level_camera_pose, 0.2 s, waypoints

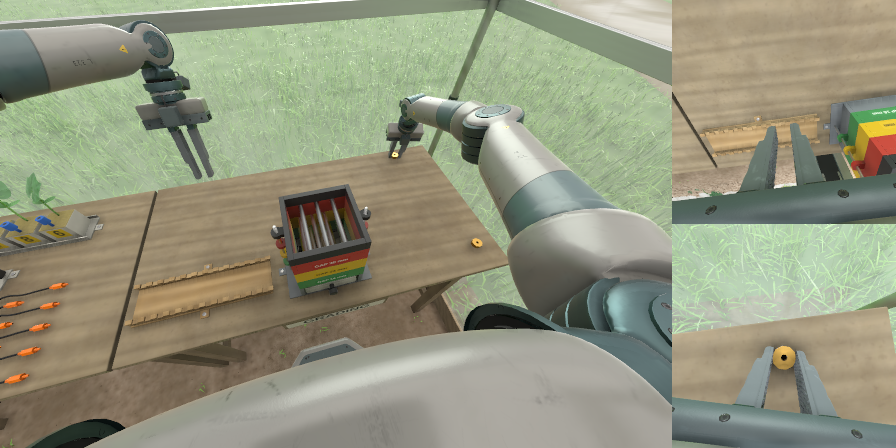R 259 636 806, 0 96 29, 100 1 -2, 30. L -345 406 442, 9 94 -33, 97 0 25, 19. Base. Camera 657, 0 82 57, 100 0 0
R565659452500596529600501498030 L414601360509594467597500525019 B500500500

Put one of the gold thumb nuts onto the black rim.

R562653449501596529600500497000 L413601360508594467597500526019 B500501500
